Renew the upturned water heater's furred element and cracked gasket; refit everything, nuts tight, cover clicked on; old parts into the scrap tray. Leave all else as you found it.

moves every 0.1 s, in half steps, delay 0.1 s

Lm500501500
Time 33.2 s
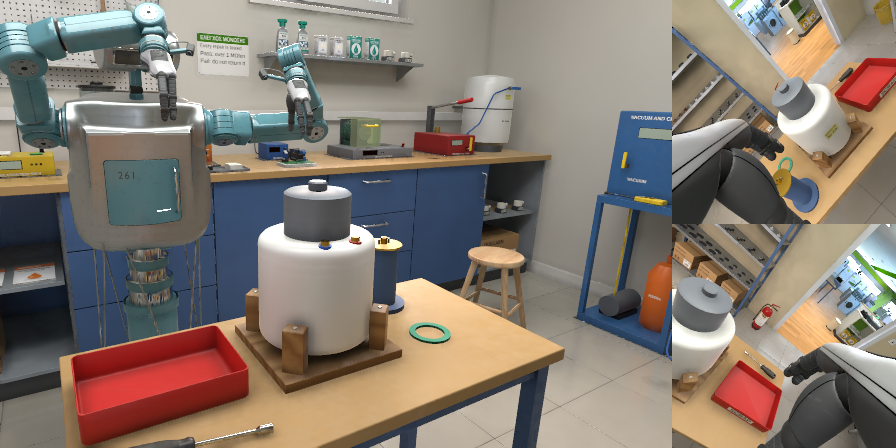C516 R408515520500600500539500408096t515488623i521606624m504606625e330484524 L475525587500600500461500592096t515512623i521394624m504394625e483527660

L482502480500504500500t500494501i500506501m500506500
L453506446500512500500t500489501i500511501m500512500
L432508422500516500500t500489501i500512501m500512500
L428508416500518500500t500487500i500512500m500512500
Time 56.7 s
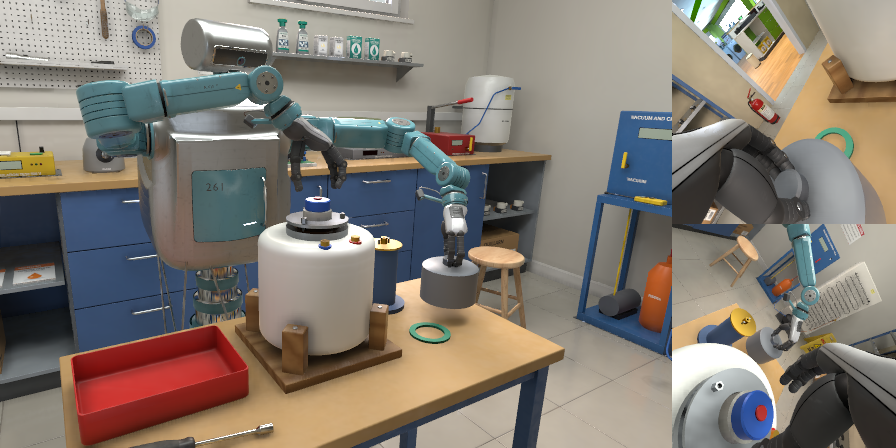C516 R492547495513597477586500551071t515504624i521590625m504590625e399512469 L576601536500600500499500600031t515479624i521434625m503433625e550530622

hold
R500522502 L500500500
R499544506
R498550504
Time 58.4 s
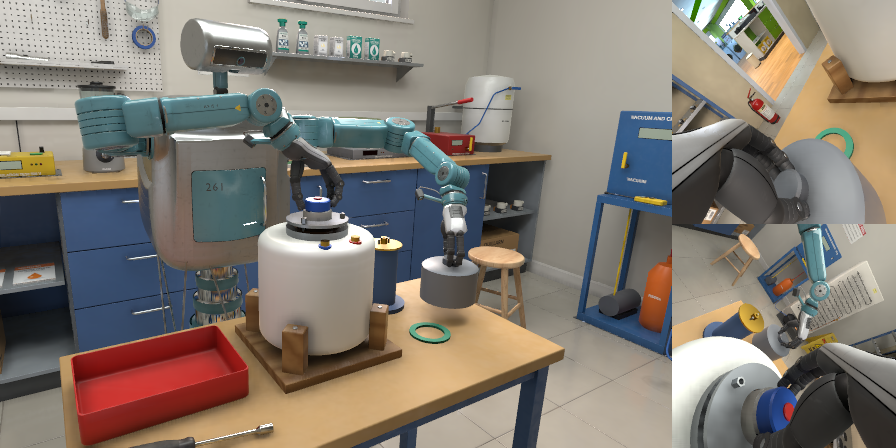C516 R492557495514597478586500551054t515512624i521580625m504581625e399518468 L576601536500600500499500600030t515479624i521433625m503433625e550530622

Rt500504500i500495500m500495500
Rt500499500i500499500m500499500
Rt501521496i500487498m500493498
Rt503542487i499474493m500486496
Rt506556475i499464487m500480493
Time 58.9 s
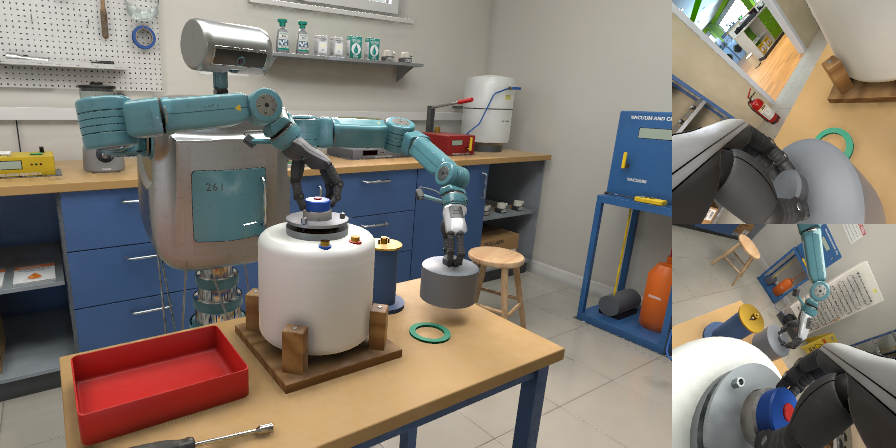C516 R492557495514597478586500551046t515516624i521576625m504577625e399518468 L576601536500600500499500600030t515479624i521433625m503433625e550530622

R500498500
R500492500t506555474i498462485m501477493
R502482500m501477492
R502470500t506554473
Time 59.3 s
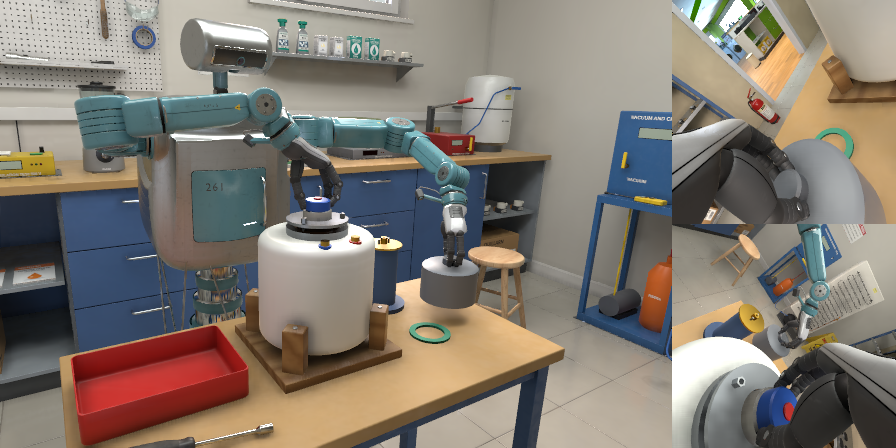C516 R492557495513597478586500551042t516518624i524574625m504577626e398518468 L576601536500600500499500600030t515479624i521433625m503433625e550530622

R500458500
R500444502e503468508
R500426502e501458510
R498418502e505460512
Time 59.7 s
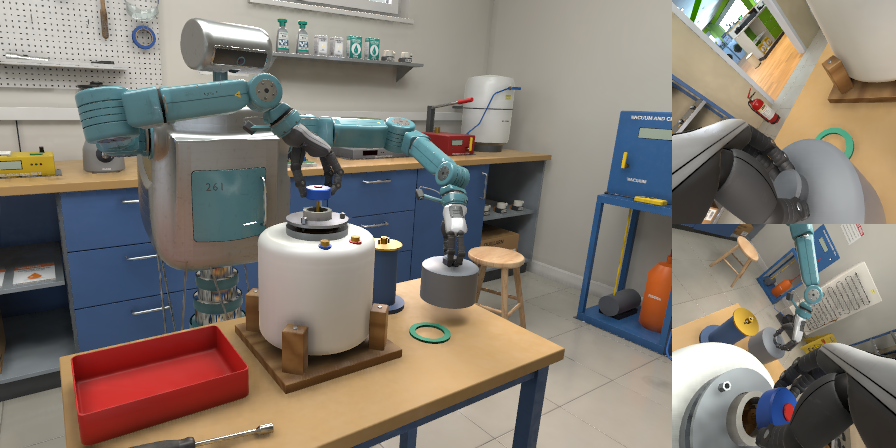C516 R492549495513597478586500551042t516518624i524573625m503576626e399514469 L576601536500600500499500600030t515479624i521433625m503433625e550530622

R498418502e503462512
R500420502e509462515
R500422502498500500500e506464516
R498422502e508458519
